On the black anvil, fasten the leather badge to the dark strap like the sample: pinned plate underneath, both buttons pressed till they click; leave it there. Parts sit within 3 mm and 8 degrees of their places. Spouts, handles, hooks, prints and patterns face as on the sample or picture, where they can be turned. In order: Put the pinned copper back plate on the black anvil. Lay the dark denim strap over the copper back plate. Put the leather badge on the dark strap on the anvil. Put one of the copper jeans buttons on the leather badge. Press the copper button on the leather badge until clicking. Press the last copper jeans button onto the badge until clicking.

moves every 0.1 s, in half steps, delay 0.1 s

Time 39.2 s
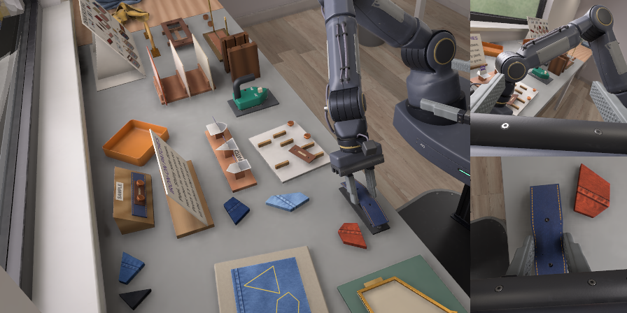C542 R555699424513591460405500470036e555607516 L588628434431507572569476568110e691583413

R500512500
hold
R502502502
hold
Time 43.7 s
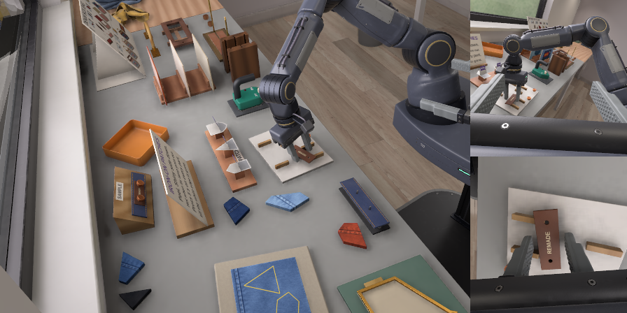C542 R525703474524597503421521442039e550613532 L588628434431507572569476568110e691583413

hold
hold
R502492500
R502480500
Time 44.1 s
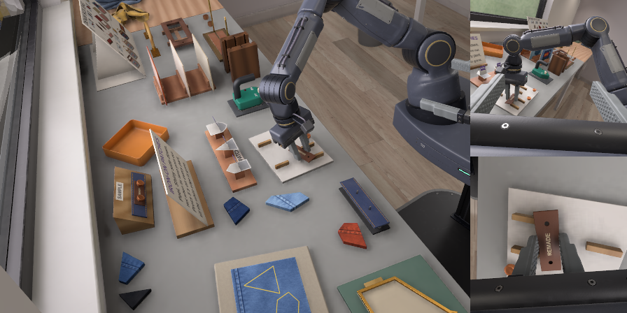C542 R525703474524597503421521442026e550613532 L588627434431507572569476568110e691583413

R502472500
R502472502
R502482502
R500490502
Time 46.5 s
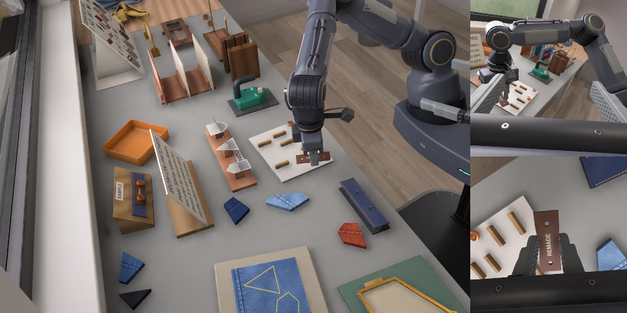C542 R530692457508599514498515401026e550613520 L588627434431507572569476568110e691583413

R508494477496460500500
R508494479496462500500
R508496479496462500500
R508496477496460500500
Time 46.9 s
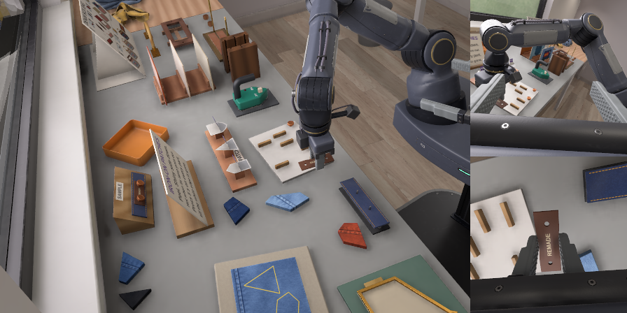C542 R531692452503599514525512404026e549614518 L588628434431507572569476568110e691583413

R508496477496460500500e493512491
R508494477496462500500e493512491
R508494479496462500500e495510490
R508494477496462500500e497508488
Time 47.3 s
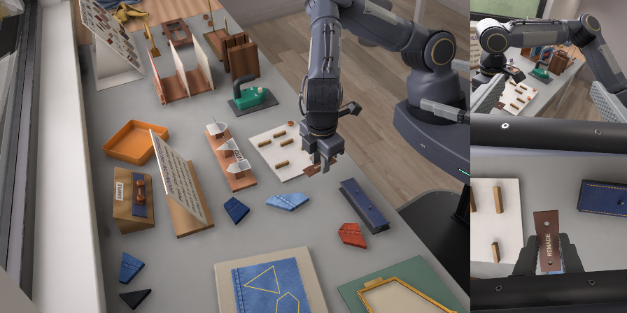C542 R533691448499599511551510415026e548615516 L588628434431507572569476568110e691583413

R510496477496462500500e495508488
R510496477496462500500e495508488
R510498479498462500500
R508498477498460498500
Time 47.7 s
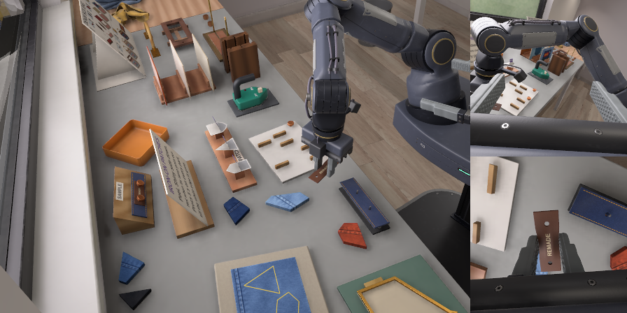C542 R535690443497600508572508431026e548616514 L588627434431507572569476568110e691583413

R508496477496462498500
R510496477496460498500
R510498479496462498500
R510498477498462498500
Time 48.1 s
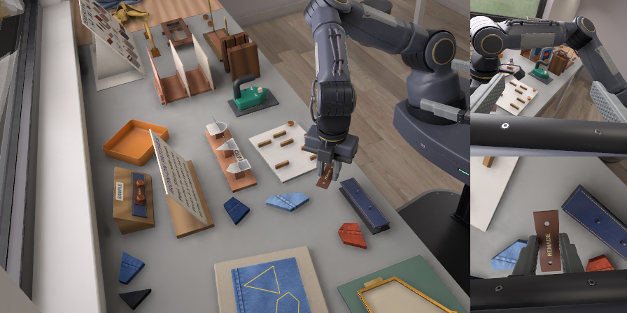C542 R536690438496600505589506454026e547618512 L588628434431507572569476568110e691583413

R510500477498462498500e493518487
R510500477498460498500e491520487
R510500479498462498500e493518489
R510500479498462498500
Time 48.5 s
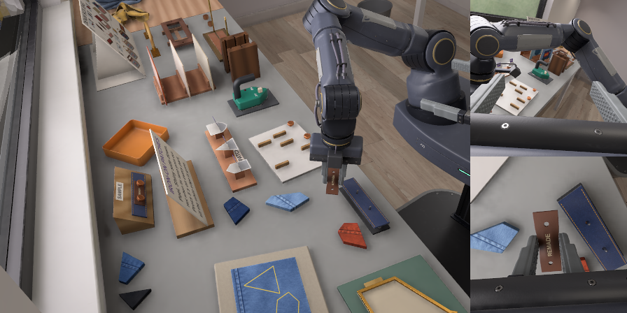C542 R538690433496600502598504480026e546621509 L588628434431507572569476568110e691583413

R510502477498462496500
R510504477498460496500
R510508479498462496500
R510510481498468498500
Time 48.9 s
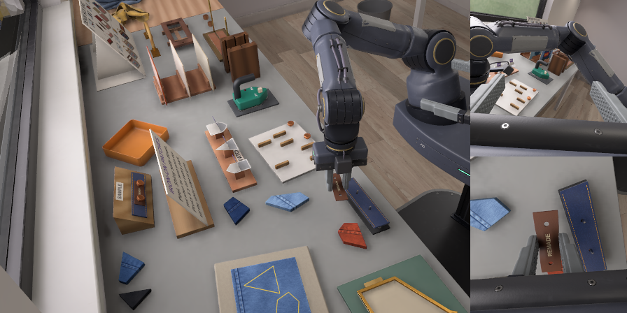C542 R540691428498600500600502508026e545624506 L588628434431507572569476568110e692583413

R510514481500472498500
R507518485500480498500
R503520492500488500500
R502514498
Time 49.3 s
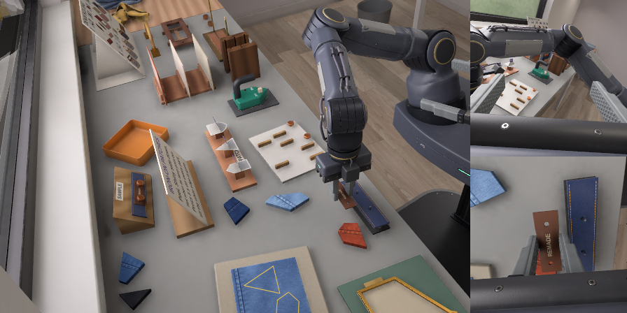C542 R541694424500600499596500528026e544627502 L588627434431507572569476568110e692583413

hold
hold
hold
R523498506500500498500e496504504
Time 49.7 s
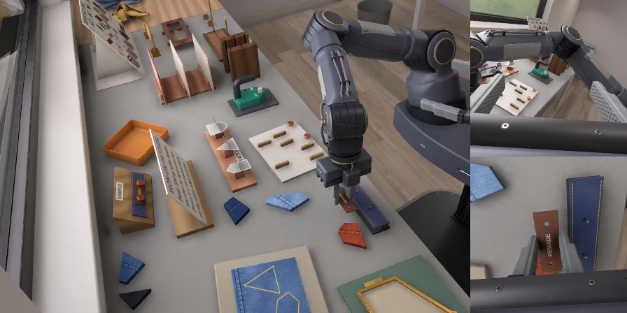C542 R542696423500600499595500530026e544628501 L588627434431507572569476568110e692583413

R545498508
R557500511502498496500
R553500509
R541504507502500498500
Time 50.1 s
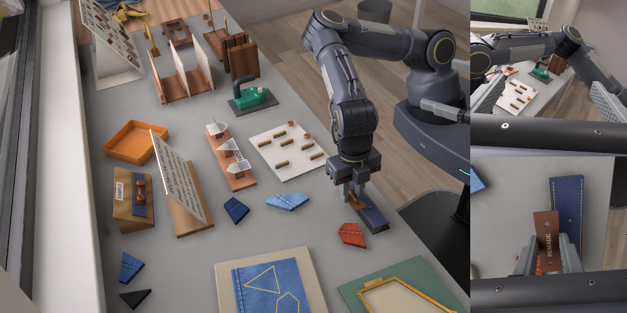C542 R549696424502600500595499531026e544628502 L588627434431507572569476568110e691583413

R526506504
R512512503500500498500
R506514503
R502516502
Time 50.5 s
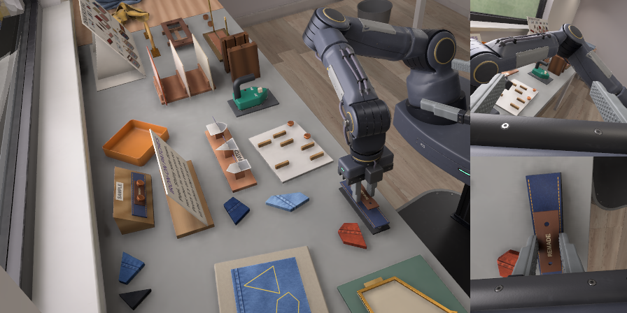C542 R555697425503600500595497531026e545627502 L588628434431507572569476568110e691583413

R500512502
R500508502
hold
hold
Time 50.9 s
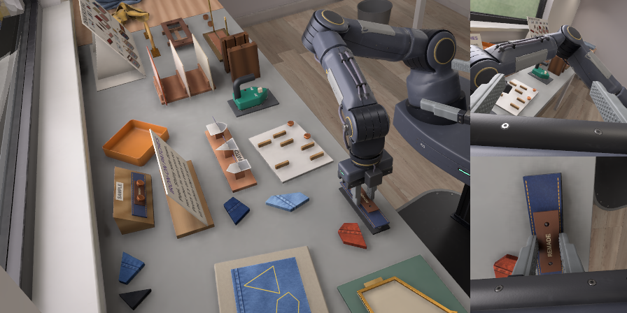C542 R555700425503600500595497531026e544628502 L588628434431507572569476568110e691583413

hold
R500498500500500500509
hold
hold
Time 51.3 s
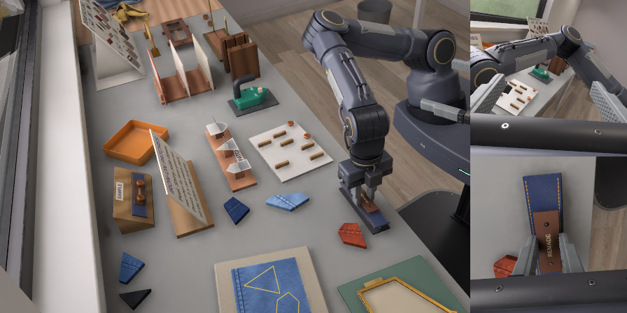C542 R555700425503600500595497531026e544628502 L588627434431507572569476568110e691583413

hold
hold
hold
R502488502
R502470504e502494504
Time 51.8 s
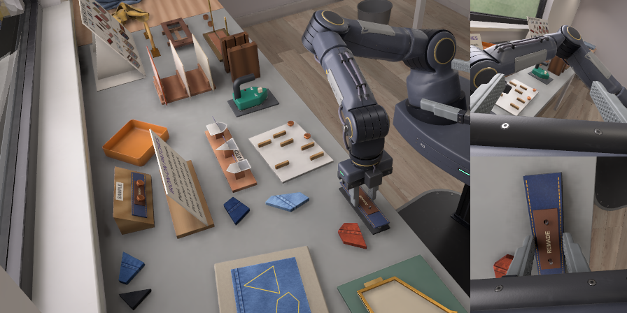C542 R555700425503600500595497531035e544628502 L588627434431507572569476568110e691583413

R497458516502494502500
R487456539504484502500
R483462556506472503500
R481474562508466505500
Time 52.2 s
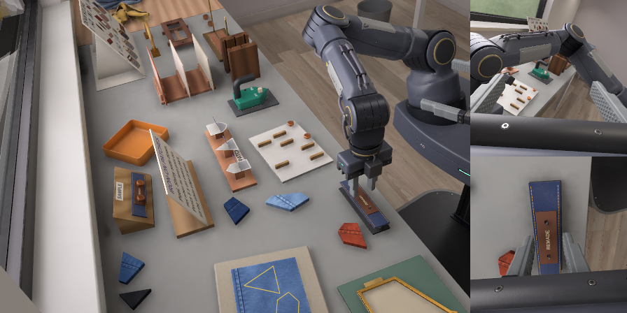C542 R554693429502600502593497536035e545625505 L588628434431507573569476568110e692583413

R481486562511464507497
R479490564511462507497e498492542
R479494560509462507500e498494544
R477496562509462507500e500492546
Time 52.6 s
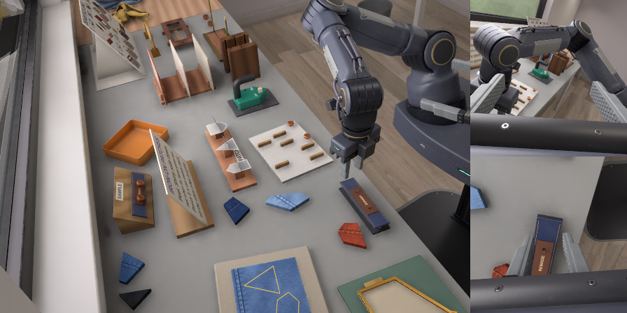C542 R549689441497600508581498558035e545621514 L588627434431507573569476568110e691583413

R479496562509462507500e504488548
R479498562507462509500e504490552
R479500560507462509500
R479500558505462510500
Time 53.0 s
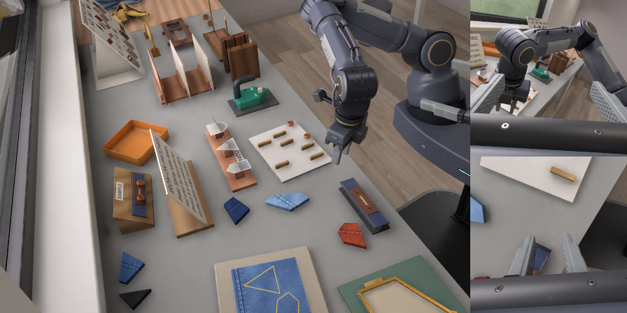C542 R545689454488599512563498578032e546619524 L588628434431507573569476568110e691583413

R479502558505462510500
R477502560505462512500
R477504560505462512500e518492565
R479504558503462512500e520494567
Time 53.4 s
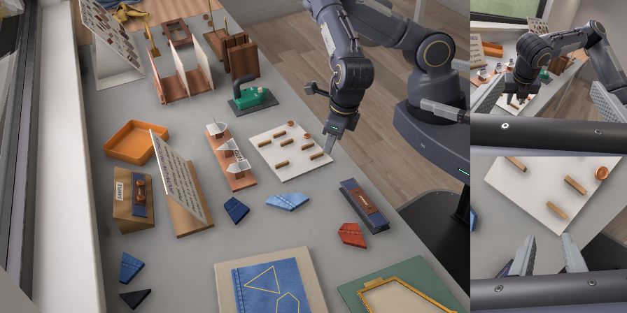C542 R540689466478597511539499592032e549616536 L588627434432507573569476568110e691583413

R479506558501462510500e526494572
R481506556501462510500e532492572
R481508556501462512500e536494571
R481508556501462512500e540496573
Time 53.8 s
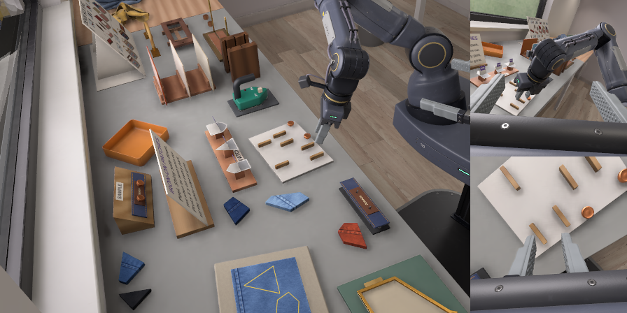C542 R536691478469595504513500599032e554615550 L588628434432507573569476568110e691583413

R481510556499464510500e542500573
R480514552499470508500e542504569
R484516546499478508500e535508555
R491518533498488504500
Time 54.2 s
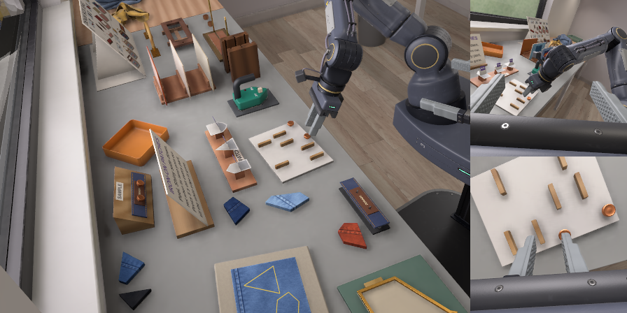C542 R531693489462592495488500599032e563615565 L588627434432507573569476568110e691583413

R496514518
R499506508
hold
hold
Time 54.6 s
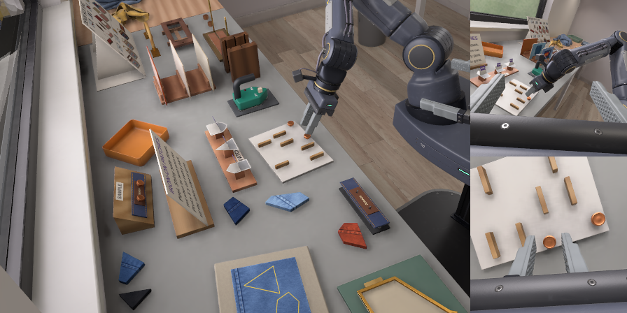C542 R530696493460592493482500598032e566616570 L588627434431507572569476568110e691583413

hold
R502518500
R502534498
R502538498
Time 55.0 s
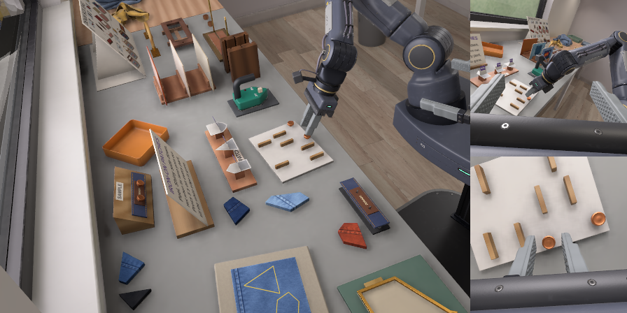C542 R530699494460592493482500598032e565617570 L588627434431507572569476568110e691583413

R502526500
R502514502
R502504500
hold
